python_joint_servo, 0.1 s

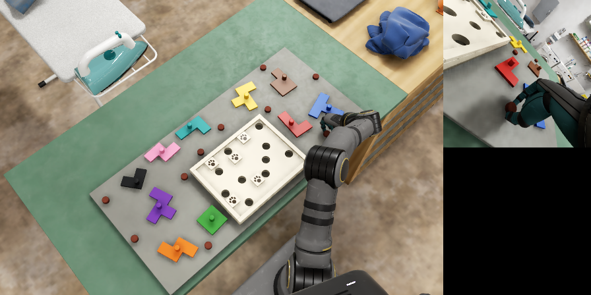R joints 46 49 -30 85 74 55 -107, 345 -430 25, 0 0 -100, 100 -9 0, 7, tips 13 25 104, 13 55 105, 6 36 60. Torso joints 565. Base. Camera 5 283 1323, 36 -29 -89, -67 -75 -3
arm.servo_j([0.808, 0.853, -0.516, 1.491, 1.288, 0.960, -1.872])
arm.gripper.move(0.007)
arm.move_thumb(0.013, 0.025, 0.104)
arm.move_index(0.013, 0.055, 0.105)
arm.move_middle(0.006, 0.036, 0.060)
torso.move(0.565)
base.move(0.000, 0.000, 0.000)

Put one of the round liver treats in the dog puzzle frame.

arm.servo_j([0.803, 0.840, -0.521, 1.498, 1.281, 0.962, -1.865])
arm.gripper.move(0.000)
arm.move_thumb(0.014, 0.036, 0.101)
arm.move_index(0.014, 0.044, 0.102)
arm.move_middle(0.006, 0.036, 0.057)
